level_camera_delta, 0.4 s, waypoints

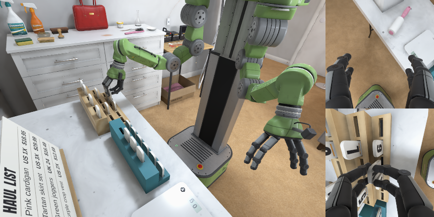R -252 520 819, -27 95 -19, 78 33 53, 3, tips 19 -25 148, 18 -7 134, -18 -8 133, -18 -27 148. L 359 424 309, -8 88 -47, -100 -7 4, 126, tips 18 74 147, 18 -74 147, -18 -74 147, -18 74 147. Base. Camera 611, 3 60 80, 100 -6 0

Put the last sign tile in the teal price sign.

R517433462500500500497t500504499i500496497m500498499r500501499 L500500500 B500500500
